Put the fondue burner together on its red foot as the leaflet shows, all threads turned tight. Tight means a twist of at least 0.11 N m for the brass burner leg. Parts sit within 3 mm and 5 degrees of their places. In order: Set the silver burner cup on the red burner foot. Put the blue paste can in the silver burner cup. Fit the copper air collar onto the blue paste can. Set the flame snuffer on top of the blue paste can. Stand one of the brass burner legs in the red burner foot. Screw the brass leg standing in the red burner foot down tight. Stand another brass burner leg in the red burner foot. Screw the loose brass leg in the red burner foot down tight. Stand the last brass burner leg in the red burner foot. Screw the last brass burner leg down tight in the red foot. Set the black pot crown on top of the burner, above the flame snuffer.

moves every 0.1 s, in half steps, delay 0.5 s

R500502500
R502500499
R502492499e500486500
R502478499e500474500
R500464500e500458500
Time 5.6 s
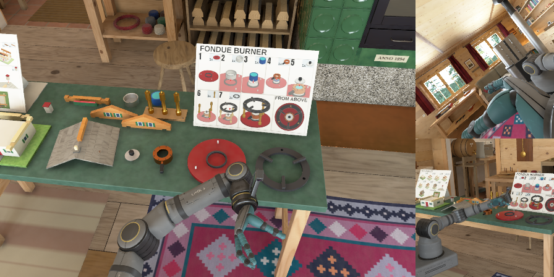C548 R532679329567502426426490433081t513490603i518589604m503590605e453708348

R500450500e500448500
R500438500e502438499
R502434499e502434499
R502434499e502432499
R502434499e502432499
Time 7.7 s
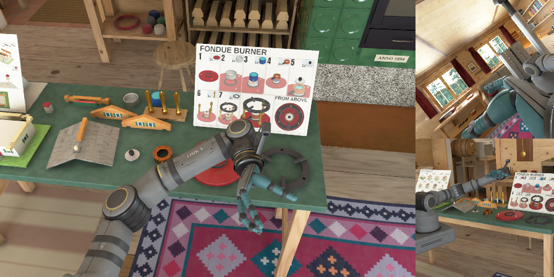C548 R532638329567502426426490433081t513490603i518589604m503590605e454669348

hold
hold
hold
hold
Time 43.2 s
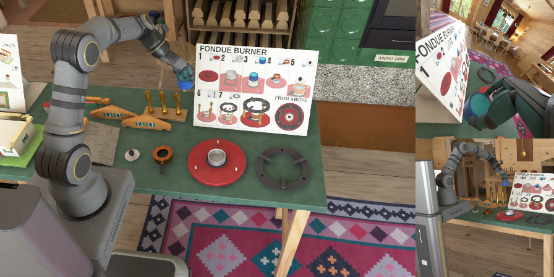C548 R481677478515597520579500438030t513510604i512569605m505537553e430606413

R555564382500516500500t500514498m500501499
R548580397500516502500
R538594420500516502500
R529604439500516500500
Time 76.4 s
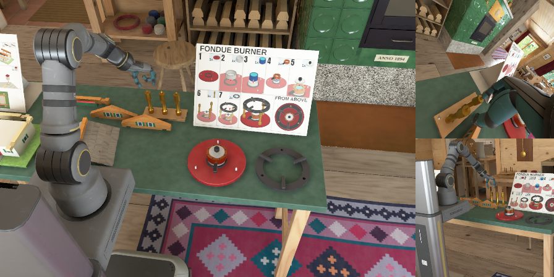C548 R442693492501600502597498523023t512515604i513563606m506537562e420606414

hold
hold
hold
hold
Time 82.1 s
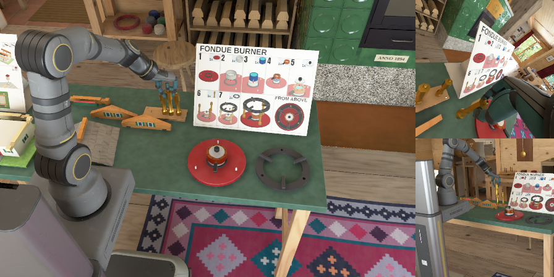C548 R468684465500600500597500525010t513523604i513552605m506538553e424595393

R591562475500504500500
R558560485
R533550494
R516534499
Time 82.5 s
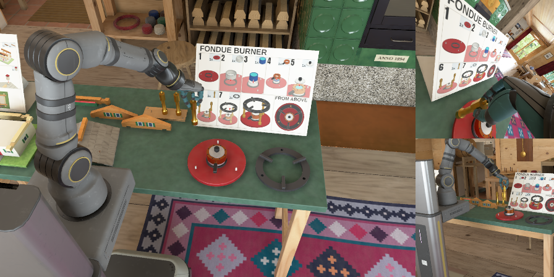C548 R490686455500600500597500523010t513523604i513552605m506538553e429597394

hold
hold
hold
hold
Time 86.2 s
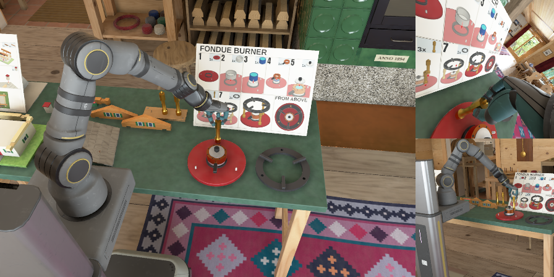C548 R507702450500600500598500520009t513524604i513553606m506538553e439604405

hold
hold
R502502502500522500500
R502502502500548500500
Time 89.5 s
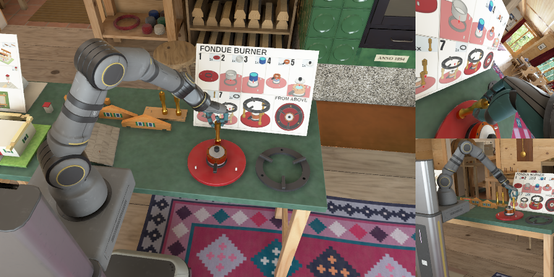C548 R506704450500600500599500511009t514524604i513553605m505537559e448606398

R498504500500642500500
R498504502498642500500t502512497m500501498
R498504502498638502500
R499504504498622502500
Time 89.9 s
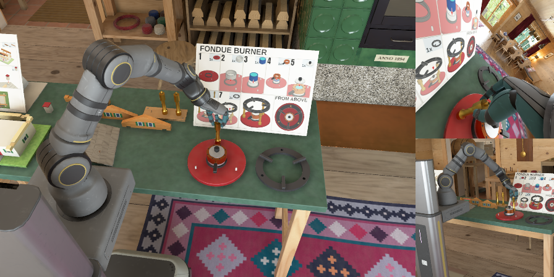C548 R507704450500600500592500461009t513523604i514552605m505537556e450610404

R501504504500596502500t502508498i501492497
R501502504500542502500t500502499i500497499
R501502504500488500500t499499500i500499500m500500501
R501502504500434500500t499498500i500501500e476430480
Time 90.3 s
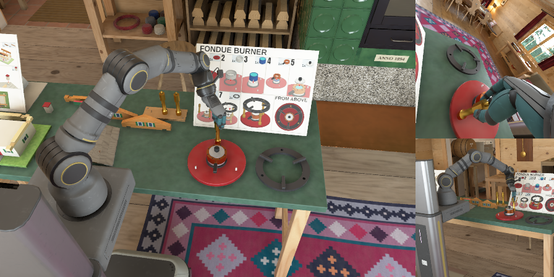C548 R507704450501600501540500408009t512523604i513552605m505537553e455622413

R503502504500396500500t499497500
R502502502500374500500
R502502502500362500500t499499500
R502502502500360500500
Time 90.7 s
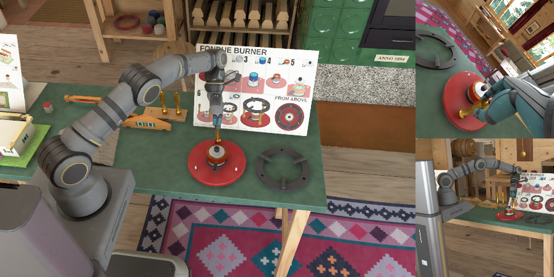C548 R507704450500600500495500400010t513523604i513554605m505538553e461636418

R500502502498358500500t500501500
R500502502498360500500i500502500m500499501
R498502500498364500500m500499502
R498502500500380502500m500499502
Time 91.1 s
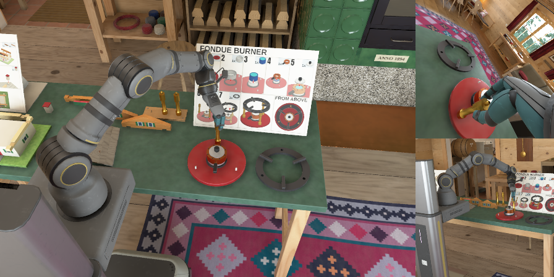C548 R507704450500600500543500410013t512521604i513556605m505538554e458626414

R498502498500400502500t501499500i500497500m500500508
R500504500500430502500i500495500
R502504500500456500500
R502502502t500504500i500498499m500500501
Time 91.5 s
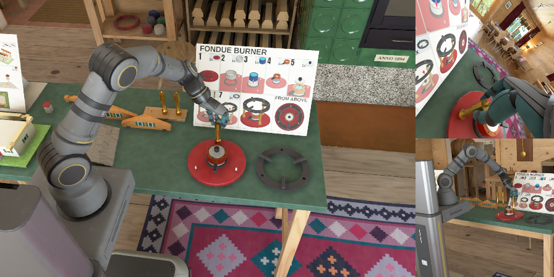C548 R507704450501600500593499463013t512521604i513556605m505537554e452612405

R502502502t501508499i501494498m500500498
Rt501512497i502489496m500500497
hold
Rt501510498i502488497m500500497
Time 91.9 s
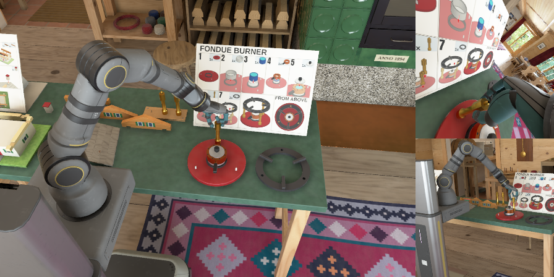C548 R507704450500600500599500513013t512520604i513555606m505537562e449606397

Ri501489497
Rm500500497
Rt501510497
R502502502500512502500
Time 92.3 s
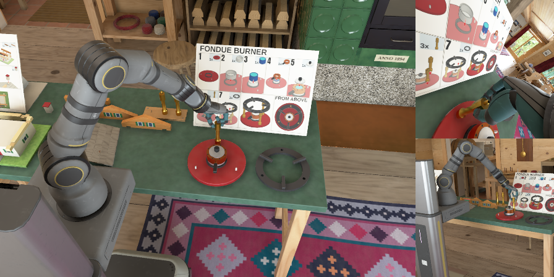C548 R506704450500600500598500520009t513524604i513554605m505537560e449605396

R502502502500534502500m500500498
R504502501500566500500
R504502501500598500500
R502502502500620500500m500500498
R502502502500634500500
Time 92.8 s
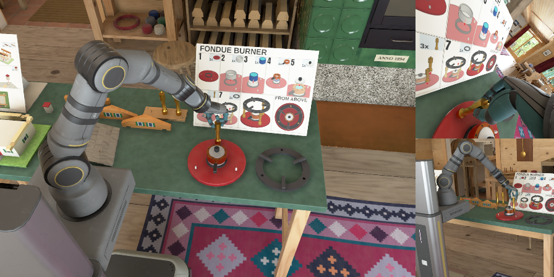C548 R506704450500600500598500520009t513524604i513553605m506537557e449605396

R500502502500640500500
R500502502498642500500
R500502502498642500500
R501502504498642500500
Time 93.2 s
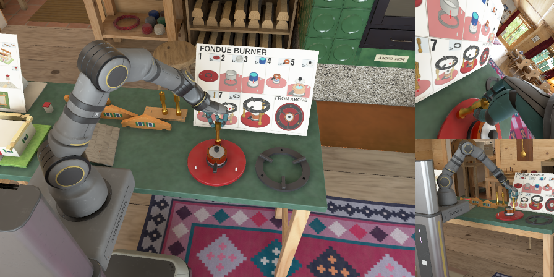C548 R507704450500600500600500493009t512523604i513553605m506537555e450607399

R501502504498632500500
R501502504498614500500
Rt502505499i501495499
R503502504500518502500t500499500i500499500
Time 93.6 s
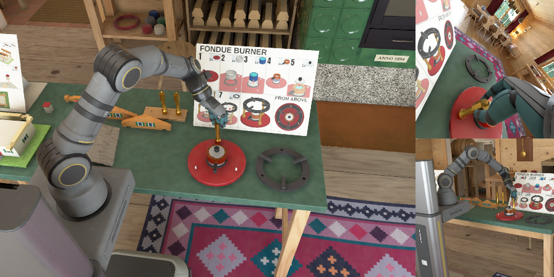C548 R507704450500600501571501430009t511523604i513552605m506537553e454617409

R503502504500460502500t499498500i500500499
R505502503500412500500t499498500i500501500
R502502502500382500500t499498500
R504502501500366500500t500499500
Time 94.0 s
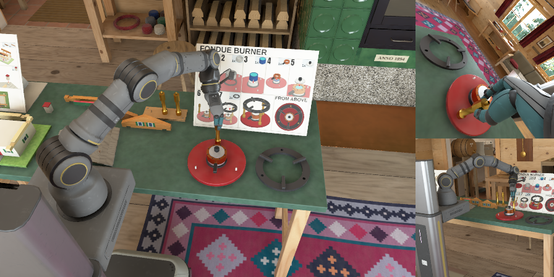C548 R507704450501600500509500400009t511524604i513553605m506537553e460632416

R502502502500360500500
R500502502500358500500
R498502500500358500500i500501499m500500502
R498504500500358500500
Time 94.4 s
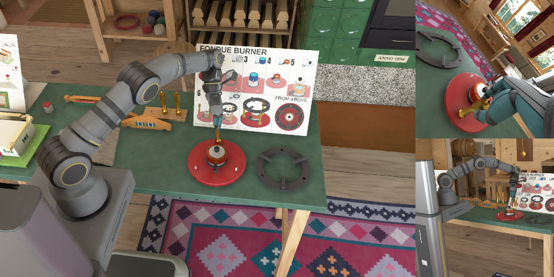C548 R507704450500600500513500401012t511522604i513556605m506537553e460632416

R498504498498368500500t502500501i500499500m500500509
R498504498498386502500t502505499i501494499m500500507
Rt502509498i501490498m500500502
R502504500500484502500t501512497i501489497m500500497
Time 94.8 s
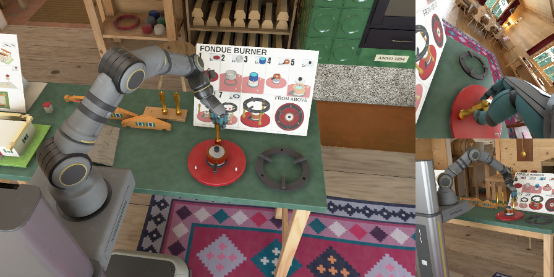C548 R507704450501600500574500433013t511521604i513556606m506537553e454616408

R502502502502542500500t500510498
R502502502502588500500i502489497m500500497
R504502501500618500500m500500497
R502504502500634500500
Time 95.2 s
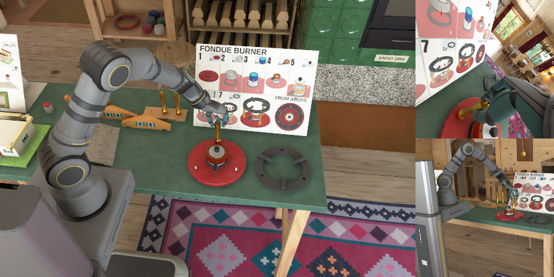C548 R507704450501600500600499498012t513521604i513554605m506536560e450607399

R500504502498640500500m500500498
R500504502498642500500
R500504502498644500500
R500504502500644500500t504511497i501491497m500501498
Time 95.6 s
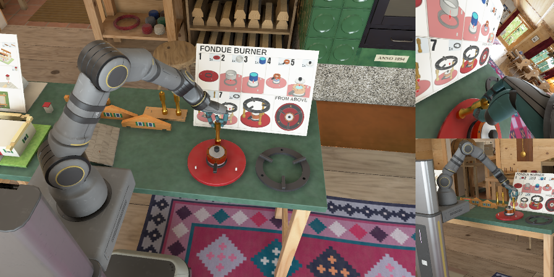C548 R507704450500600500600500493009t513523604i513553605m506537557e450607399

R501504504500634500500
R501502504500614502500
R501502504498572502500t502505499i501495499
R503502504498518502500t499499500i500499500m500499501
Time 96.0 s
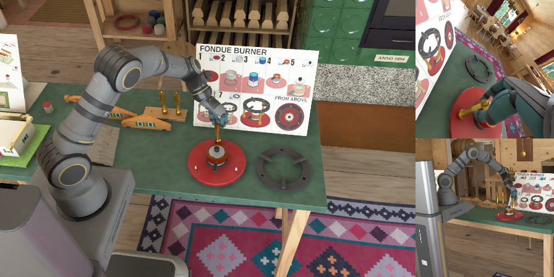C548 R507704450500600500571500430009t511523604i514552605m506537554e454617409

R503504504500462500500t499498500i500499500
R503504504500414500500t499497500i500500499
R503504504500384500500
R502502502500368500500t499499500
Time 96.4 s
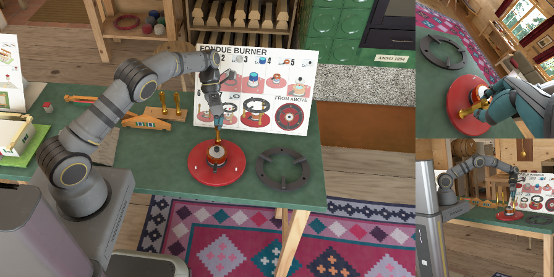C548 R507704450501600500508500400009t512524604i513553605m506538553e460632416

R502502502500362500500i500499500
R500500502500360500500
R500502502500360500500
R500502500498360500500t501500500i500501500m500500502
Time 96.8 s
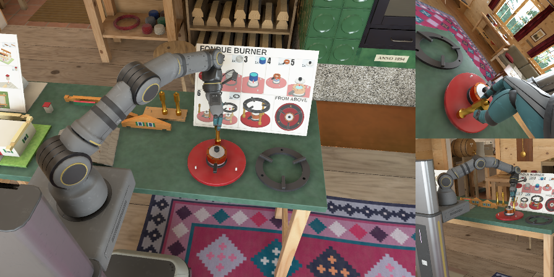C548 R507704450500600500512500401012t511522604i513555605m506537553e460632416

R498504500498370500500m500500503
R498504498500388502500
R498504500500416502500t501500500i499497500m499500507
R500504500500446502500
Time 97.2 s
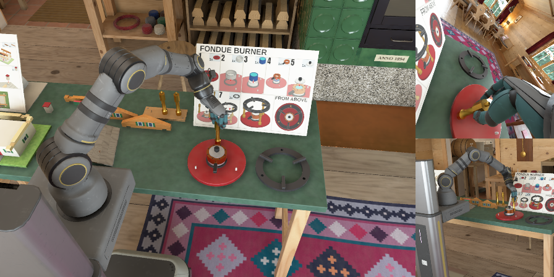C548 R507704450501600500573500432012t510521604i513555605m506537554e454617409

R502502502500470500500
Rt501503500i501499500
R502502502t501507499i501495499m500500499
R502502502500498502500t501511498i501491497m500500497
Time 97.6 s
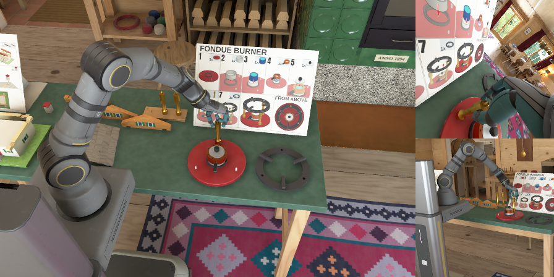C548 R507704450501600500600499495013t511520604i513556605m506536556e450607399

Rt501510498i501489497
Rt501511497i502488496m500500497
Rm500500497
hold
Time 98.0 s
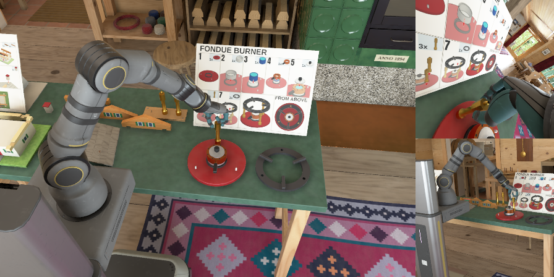C548 R507704450501600500598499519012t512521604i513555605m505536562e449605396

R502502502500512500500m500500497
R502502502500534500500
R502502502500566500500
R504502501500598500500i501489497m500501498
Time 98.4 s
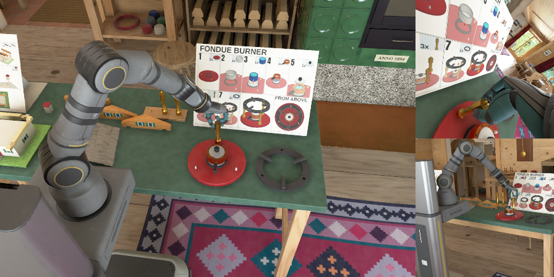C548 R507704450500600500598500520009t513524604i513553605m505536559e449605395

R502502502500620500500t502509498i501491498
R502502502500634500500t502511497i501490497
R500504502498638500500m500501499
R500504502498642500500t503512497
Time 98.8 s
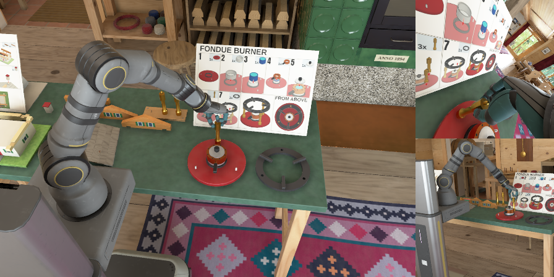C548 R506704450500600500599500515009t512524604i513553605m505536555e449606396

R500504502498642500500
R500502502498642500500
R500502502498632500500
R501502504498614500500
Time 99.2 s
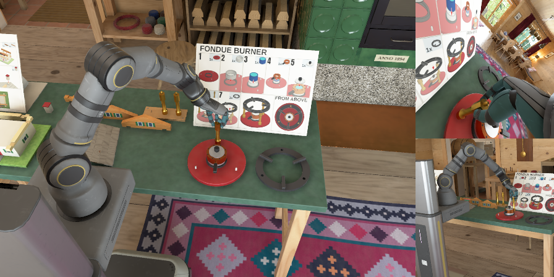C548 R507704450500600501592500461010t511523604i513553605m505537553e452611404

Rt502505499i501494499
R503502504500516500500t499500500i500499500
R503504504500460502500t499498500i500500499
R504504501500412502500t499498500i500501500
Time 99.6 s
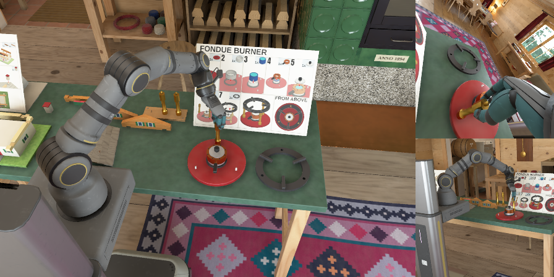C548 R507704450500600501541500409009t511524604i513553605m505538553e457624413

R504504501500382500500t499498500
R504502501500366500500t500499500e447384455
R502502502500360500500
R500502500500360500500i500501500m500499503
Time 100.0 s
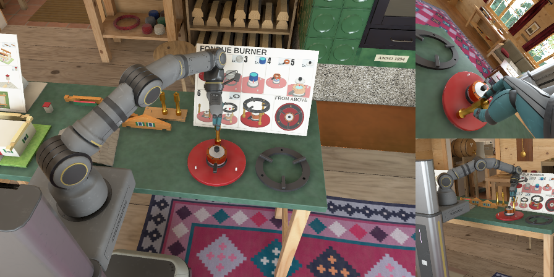C548 R506704450500600500496500400010t512524604i513555606m505538553e461636417

R500502500500360500500m500499505
R498502500500358500500t501500500m500498503
R498502500498368502500i500498499m500499507
R498504498498386502500t501505499i501494498m500500505
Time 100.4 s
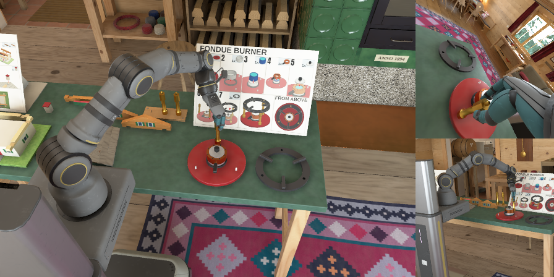C548 R507704450500600500545500411013t511522604i513556606m505538553e457624413

R498504500t501510498i501490497m500501502
R500504500500484500500t501512497i501489497m500500497
R502502502502540500500m500500497
R504502501502588500500i501489497m500500497
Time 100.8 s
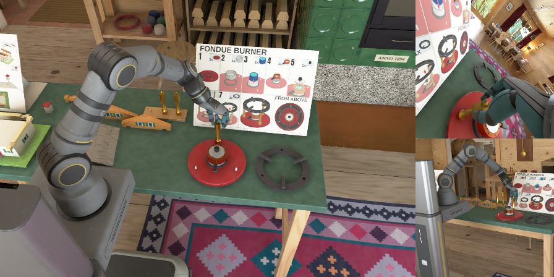C548 R507704450501600500594499465014t512521604i513557606m505537557e451611404

R504502501502618500500m500500497
R502504502500634500500i502490497
R500504500498640500500m500500498
R500504500498642500500
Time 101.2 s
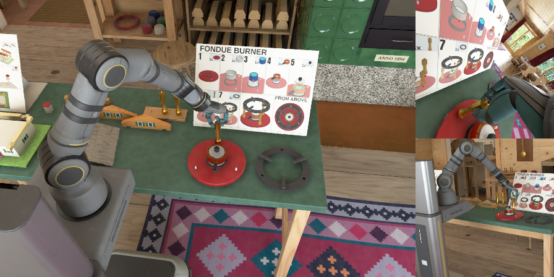C548 R506704450500600499599500511009t514524604i513554604m505537560e449606397

R500504502498642502500t502511497m500501498
R500504502500642502500
R499502504500632502500
R501502504498614500500
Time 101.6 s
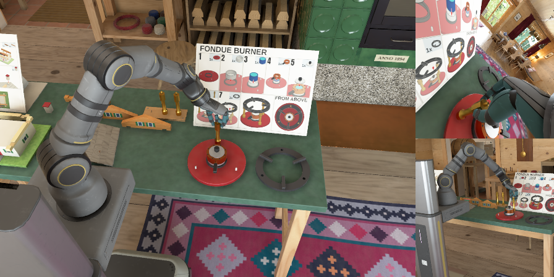C548 R507704450500600501592500461009t512523604i513552604m505536556e451611404

R501502504498572500500t501505499i500495499
R501504504498516500500t500499500i500499500
R503504504500460500500i500500499
R503504504500414502500t499499500i500500499
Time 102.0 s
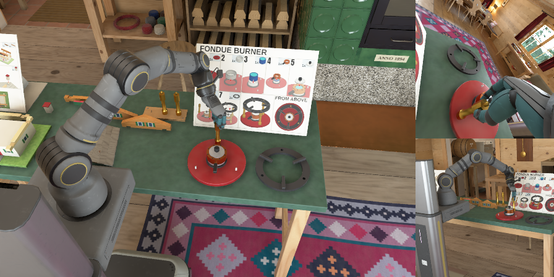C548 R507704450500600500541500409009t511523604i514552604m505537554e457624414

R503504504500384502500t499499500i500499500
R502502502500368500500
R502502502500362500500
R500502502500362500500
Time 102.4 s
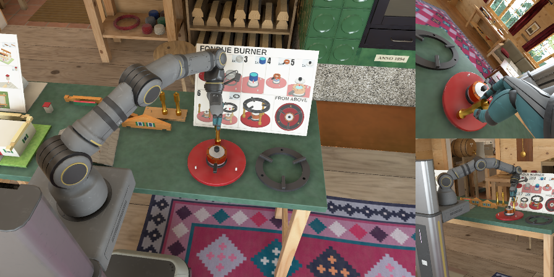C548 R507704450500600500496500400010t512523604i513554605m505537553e461636418

R500502502500362500500
R500502500500362500500t500501500
R498502500500370502500
R498502498500388502500
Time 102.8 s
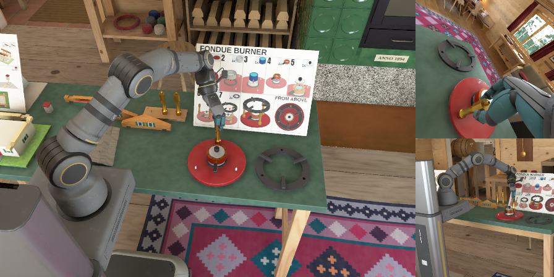C548 R507704450500600500544500410012t511522604i513555605m505537553e457624413

R498504498500414502500t501500500i499499500m500499509
R500504500500444500500t502504499i500497499m500499508
R502504502500468500500t502509498i501492498m500500504
R502502502t502512498i502489497m500500498
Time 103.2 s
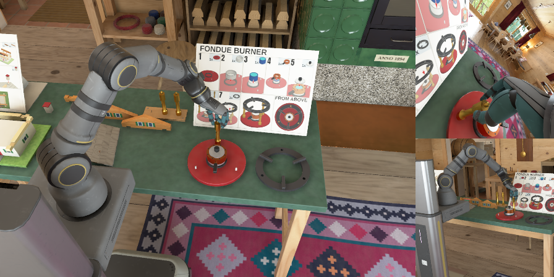C548 R507704450501600500593499463012t511521604i513554605m505537553e452611404

Rt501510498
Rt500510498i501489497m500500497
Rm500500497
hold
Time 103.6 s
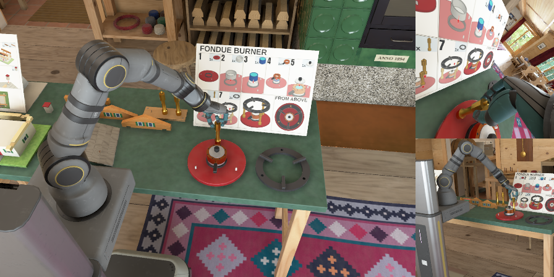C548 R507704450500600500599500514011t512522604i513554605m505536560e449606397

Rm500500497
R502502502500512500500
R502502502500534500500
R504502501500564500500
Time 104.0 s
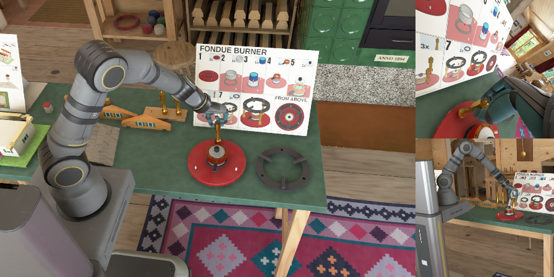C548 R506704450500600500598500520008t513524604i513554605m506536558e449605396

R504504501500596500500m500501499
R504504501500620500500
R502504502500632500500
R500504502498638500500
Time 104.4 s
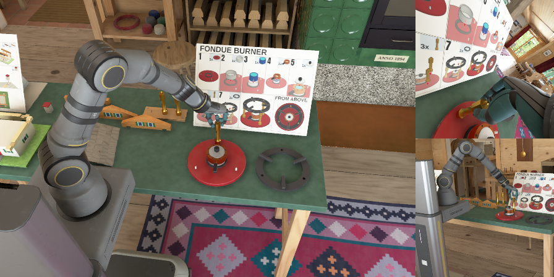C548 R506704450500600500598500519008t513524604i513554605m506536554e449605396

R500502502498640500500t504512497m500501500
R500504502498640502500
R500504502500640502500
R501504504500630500500
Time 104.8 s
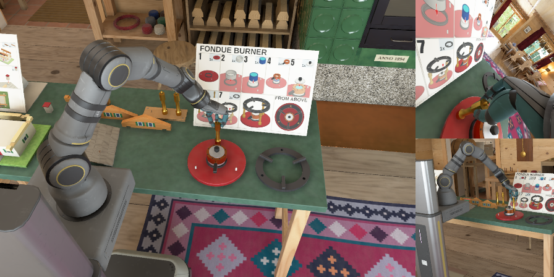C548 R507704450500600501598500478009t511523604i513552605m506537553e450609401

R501502504498612500500
Rt502505499i501494499
R503502504498518502500t499499500i500499500
R503504504500462502500t499498500i500500499
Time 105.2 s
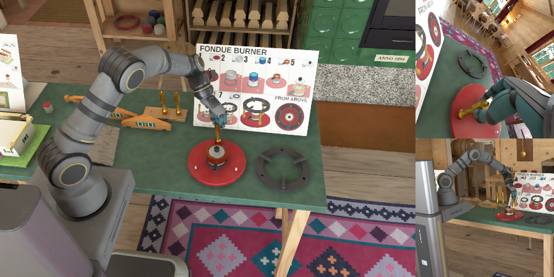C548 R507704450500600500558500419010t511523604i513553605m506538553e455620411

R502504502500414500500t499498500i500500499
R502502502500384500500t499498500i500501500
R504502501500368500500
R502502502500362500500t500499500
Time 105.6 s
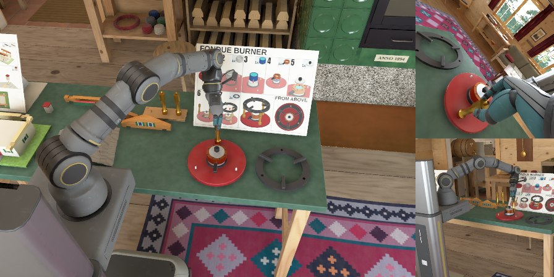C548 R507704450500600500501500400009t512524604i513554605m506538553e461634417

R502502502500360500500m500500501
R500502500500360500500t501500500i500501500m500499504
R498502500500360502500
R498504500500370502500t501501500i500498500m500499508
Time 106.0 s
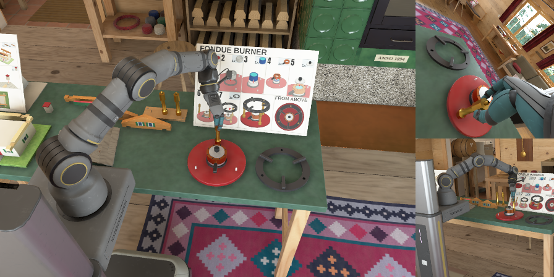C548 R507704450500600500530500405013t511522604i512556605m506538553e458627415

R498504500500388502500t501506499i501494499
Rt501510498i501490497m500500502
R500504500500484500500t501512497i502489496m500500497
R504502499500540500500m500500497
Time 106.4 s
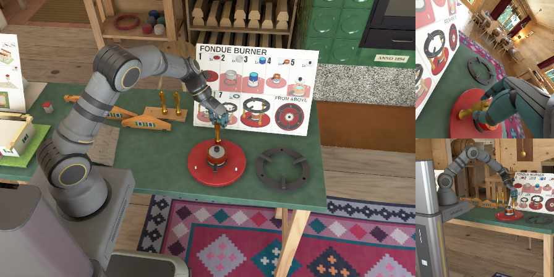C548 R507704450501600500586499449014t511521604i513556605m506538554e453613406

R504502501500588500500i502489497m500500497
R504502501500616500500m500500497
R502502502500632500500t501511497i501490497
R500502500500638500500m500500497
